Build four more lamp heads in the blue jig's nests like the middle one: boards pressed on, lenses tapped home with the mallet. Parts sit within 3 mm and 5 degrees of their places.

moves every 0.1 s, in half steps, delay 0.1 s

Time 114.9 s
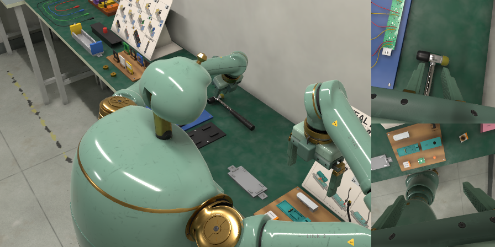C540 R565683418500600500556500417110e584656353 L525753600475588540585500553033e472697551

L498546503
L499540502
L498528499
L498516499
L500504500501500498468
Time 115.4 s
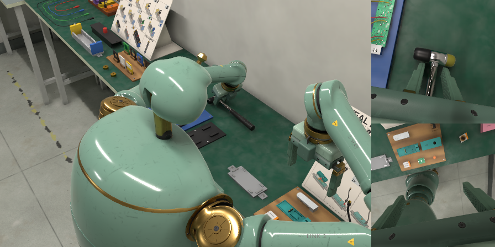C540 R565683418500600500556500417110e584656353 L524762601475588540585500552033e473701550

hold
L498498499500500500500
hold
L498496499
L498484499
L498466499
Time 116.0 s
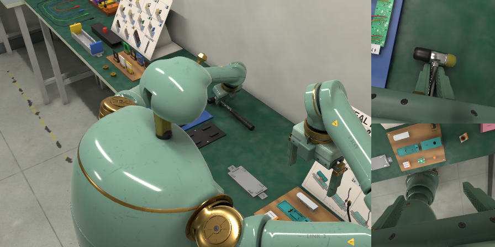C540 R565683418500600500556500417110e584656353 L524762601475588540585500552014e473701550

L497446498501502496500
L492432494503504488500
L480430487508510474500e406468529
L468434476512514457500
L449442464511518440500
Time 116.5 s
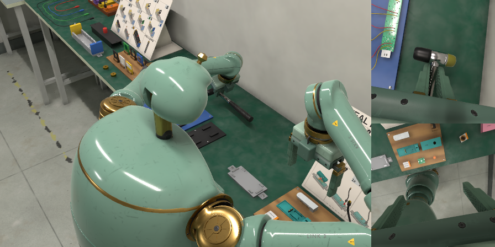C540 R565683418499600500556500417110e584656353 L522748599489589545587486547014e454694555

L437448454510522430500
L433456446507526428500
L432464443504526428500
L433466441499524430500
L432468440492526432500e368434413
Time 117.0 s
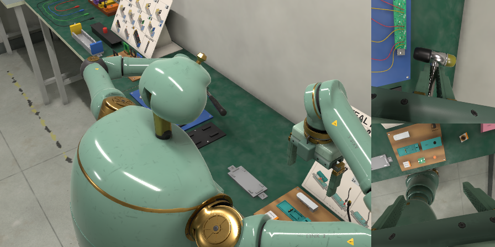C540 R565683418499600500556500417110e584656353 L506737587550572547569433529014e405681545

L430468439488526432500e389460407
L428468438483524431500
L424468438481524435500
L428472445484518448500
L436480455487512465500
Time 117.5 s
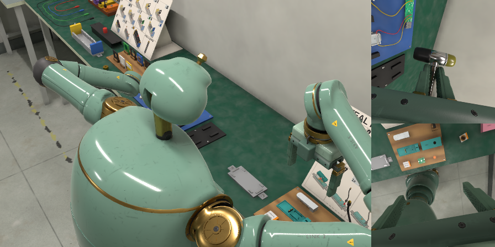C540 R565683418500600500556500417110e584656353 L488729571591534525527408529014e385670525

L456494468492508483500
L475508483497504493500
L490510493
L497504498498500499500
hold
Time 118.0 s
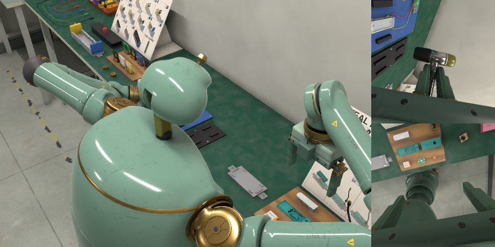C540 R565683418500600500556500417110e584656353 L480729565595524520517407532014e383668522

hold
L515498510
L527508518500498500500
L511558509e513546528
L484610492e517558533
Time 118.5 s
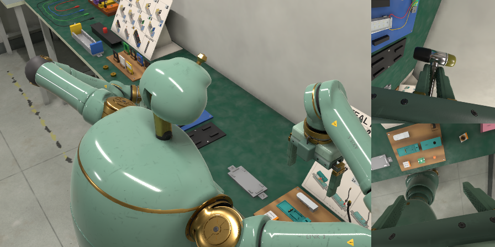C540 R565683418500600500556500417110e584656353 L483731568595525520517407533014e385673526

L472622484e523556534
L476604486e532542538
L487560491e522522524
L492542497e513496513
L503498509496500502500e496498495
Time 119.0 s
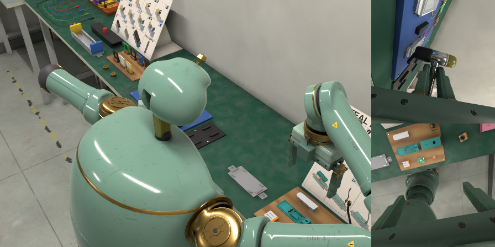C540 R565683416500600501556501417110e584656353 L479749564596516521510404527016e390681532

Le496500495
hold
hold
hold
L503474499
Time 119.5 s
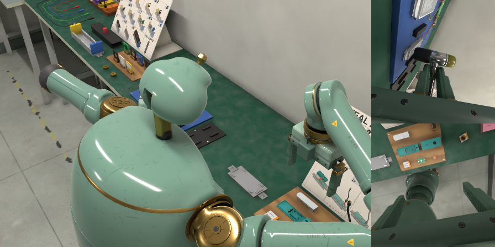C540 R565683418500600500556500417110e584656353 L480748566596516521510404527014e390682532

L506446502495500504500
L514416504493500507500
L522408507492500509500
L521426509494500508500
L514454507497502505500
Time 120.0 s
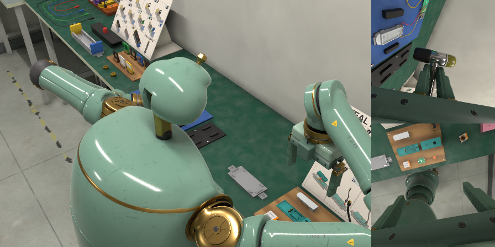C540 R565683418500600500556500417110e584656353 L483732567595524521516407533014e385671525

L507478504
L502492501498500499500
hold
hold
L489498512e498504499
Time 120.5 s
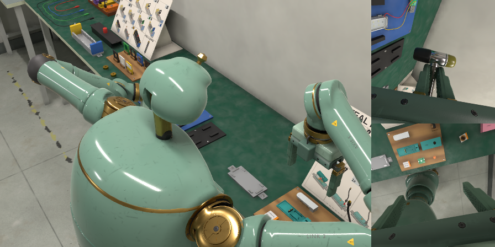C540 R565683418500600500556500417110e584656353 L485728568595526520518408534014e386669525

L478500529501498498500e502500504
L463502552e509496511
L455502568503498499500e511496512
L459502562503498499500
L470510542
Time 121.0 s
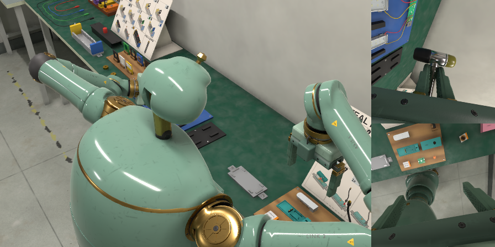C540 R565683418500600500556500417110e584656353 L477729580595525521517407533014e388669528

L473558511
L473608487
L476620479501498498500
L478598483500498500500
L486556488
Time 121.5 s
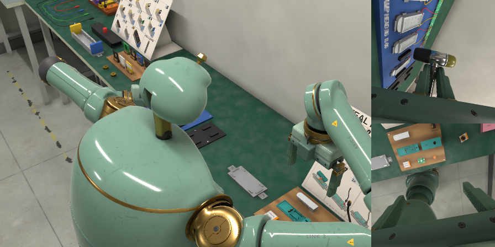C540 R565683418500600500556500417110e584656353 L470748580595521522514406532014e393678535

L493530493
L516446515e468464465
L532364531e455430444
L528364523
L509434501
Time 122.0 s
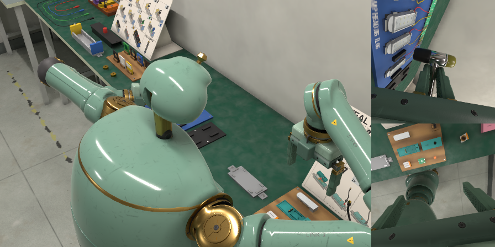C540 R565683419500600500556500417110e584655353 L473732584595523523515406532014e388670528

hold
hold
L489498517
L476496532
L460498560500502500500
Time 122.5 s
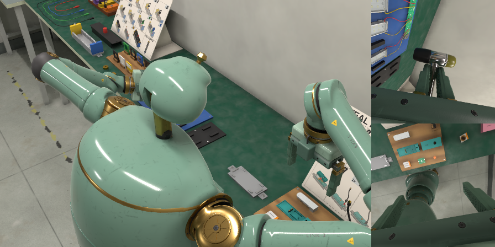C540 R565683418500600500556500417110e584656353 L473729585594524522516407533014e388669528

L450500579
L452500572
L465508546
L473556511
L477608485
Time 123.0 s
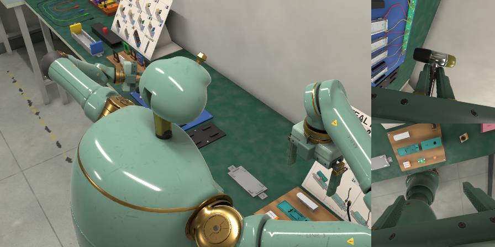C540 R565683418500600500556500417110e584656353 L462731601595524521517407533014e394674536

L479622474
L482598476
L489556483
L497532491
L515448517487504513500e467466473
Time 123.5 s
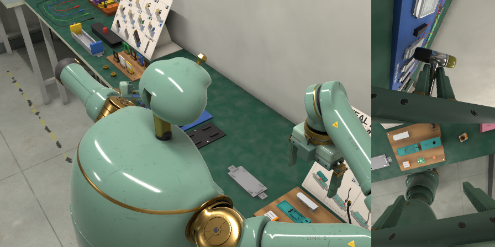C540 R565683416500600501555501417110e584656353 L458748596596517523511404527015e400682541

L529366536e448434451
L522366529e462442460
L506432506e485474483
hold
hold
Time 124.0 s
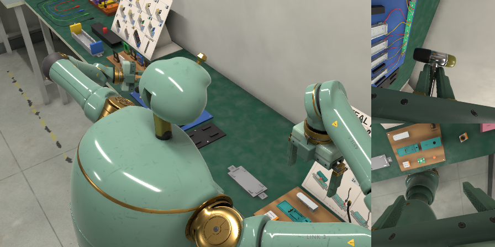C540 R565683417500600500555500417110e584656353 L462729601595524521516407532014e393673535

L489556488500500500500
L480610472
L478624471
L483604479
L488560485
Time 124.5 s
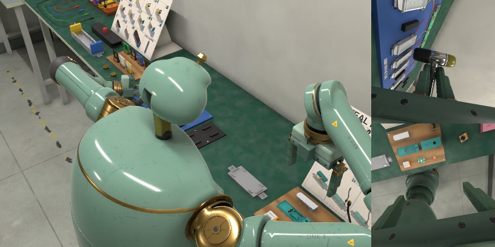C540 R565683418500600500556500417110e584655353 L458748598595521521514406532014e399682541

L497536491
L514448519
L528364538
L522362532
L508432506
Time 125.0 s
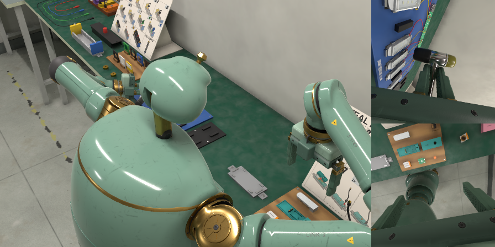C540 R565683419500600500556500417110e584656353 L461733602595523521515406532014e394673535

hold
hold
hold
hold
L499494497
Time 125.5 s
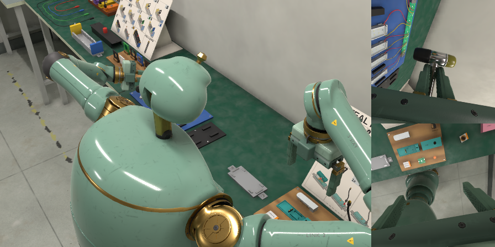C540 R565683418500600500556500417110e584656353 L462729602595524521517407533014e394673535

L499494497
hold
hold
hold
hold
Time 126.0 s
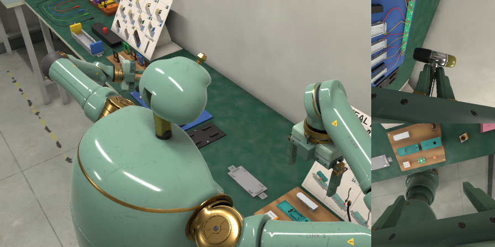C540 R565683418500600500556500417110e584656353 L462729601595524521517407533014e393672534

L491498513
L478498529
L461500551
L452500564
L457500558
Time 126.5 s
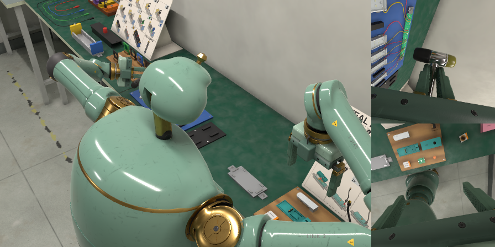C540 R565683418500600500556500417110e584656353 L455729611595524520517407533014e398677539

L470510538
L478558504
L482608481
L486624471
L488604475
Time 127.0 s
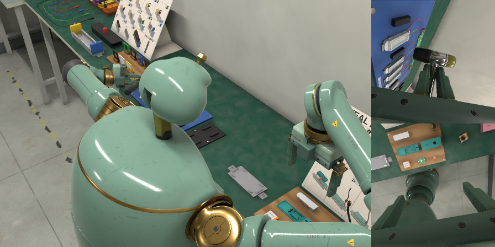C540 R565683418500600500556500417110e584656353 L449743613595524520516407532014e404685544

L492560483
L498534492
L511448519
L520364539
L512362532
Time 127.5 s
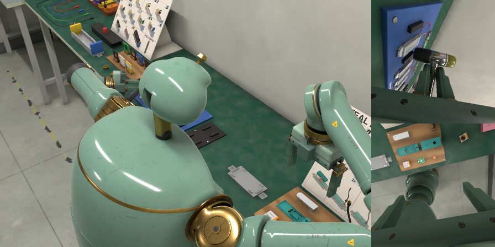C540 R565683419500600500556500417110e584656353 L450737616595522521515406531014e403684543

L501432506
hold
hold
L494560487
L488612471
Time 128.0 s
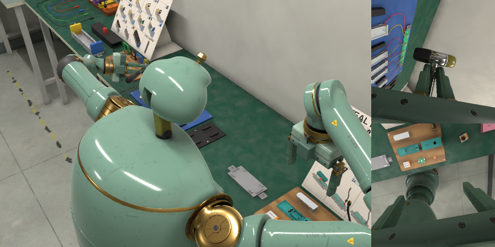C540 R565683418500600500556500417110e584656353 L450733616595524520517407533014e402682543

L488628468
L488608475
L492564483
L497538491
L511450519
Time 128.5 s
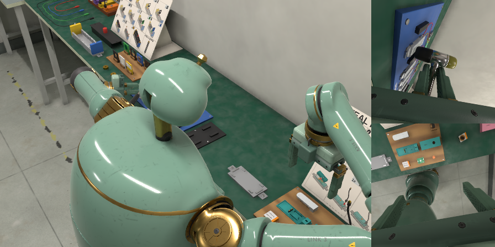C540 R565683416500600501555501417110e584656353 L448749610596518522511404527016e409693546

L520364542
L513360535e449434471
L500430507
L498486499
hold
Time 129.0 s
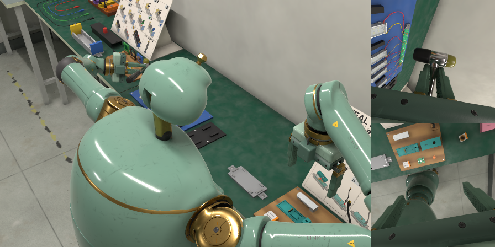C540 R565683418500600500555500417110e584656353 L451729616595524521517407533014e401681541

L498508499
L494556484
L490610472
L487628472
L488612475
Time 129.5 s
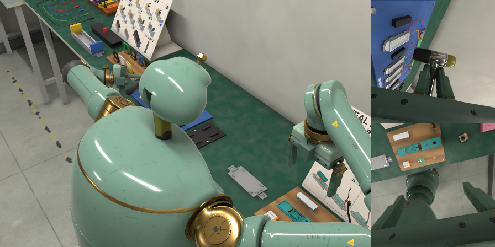C540 R565683418500600500556500417110e584656353 L449747612595524520516407532014e407689545

L491566482
L498544489
L512454522
L521366545
L513358538
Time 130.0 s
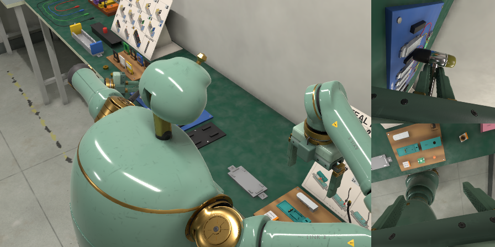C540 R565683419500600500556500417110e584656353 L451738616595522521515406531014e404685544

L501424510
L497482501
hold
hold
hold
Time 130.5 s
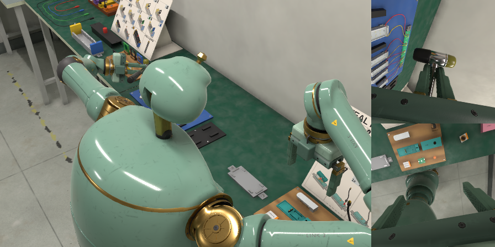C540 R565683418500600500556500417110e584656353 L451729617595524521517407533014e401682542

L506488492
L514486483
L529494459
L546506434
L562518414e461480465
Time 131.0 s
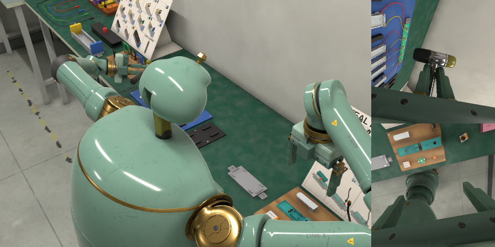C540 R565683418500600500556500417110e584655353 L457729609595524521516407532014e396676537

L571524403
L572522409
L569522421
L574518436499502502500
L578518451503498507500
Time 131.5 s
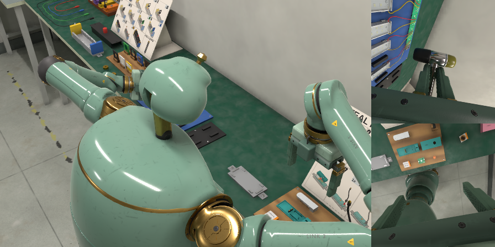C540 R565683418500600500556500417110e584656353 L476735588595525521517407532014e391675532

L584518472509492525500
L585520487515484546500
L580516503516480559500
L572512514517478562500
L566510524512478561500
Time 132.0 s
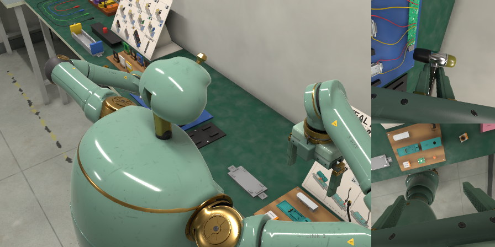C540 R565683418500600500556500417110e584655353 L497740587574555538549417526014e397677539

L562510529507478562500
L559508530503478564500
L563508535499478567500
L567512537495476573500e687558554
L569516534492474574500
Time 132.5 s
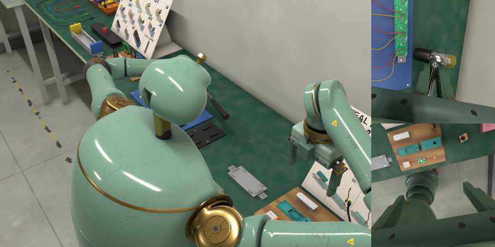C540 R565683418500600500556500417110e584656353 L512744595521585548582458538014e430692554

L564520530489476567500
L552532523487480556500
L534548513491488539500
L520558506496494521500
L507552504
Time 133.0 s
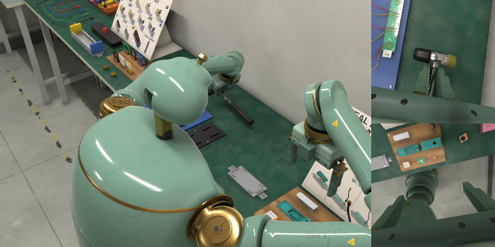C540 R565683418500600500556500417110e584656353 L524754600476589540585500552014e471698551

L501538503
L500524500
L498516499
L498510499
L499506502
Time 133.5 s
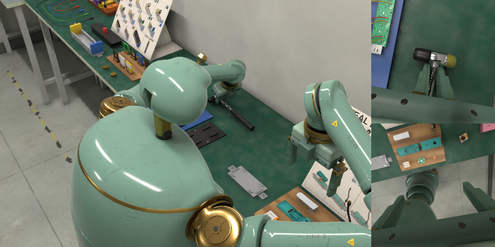C540 R565683418500600500556500417110e584656353 L525761601477589539585500552014e472701550

L499502502503500502500
L497500501503498502518
hold
L500498500502500501500
hold
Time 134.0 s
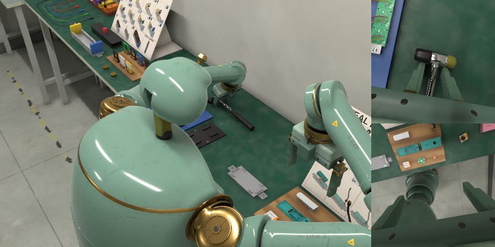C540 R565683418500600500556500417110e584656353 L525761601476588540585500553032e473701550

L501498498
L504498491
L506492487
L505484489
L503472492
L501454491
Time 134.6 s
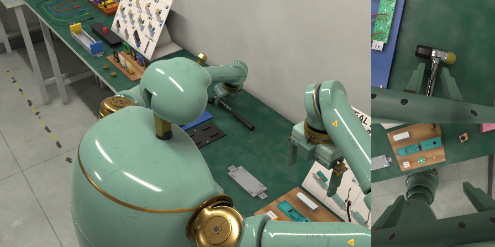C540 R565683418500600500556500417110e584656353 L526759599476588540585500552032e473700550

L498440489
L486430481
L473428475
L461428472
L457436471
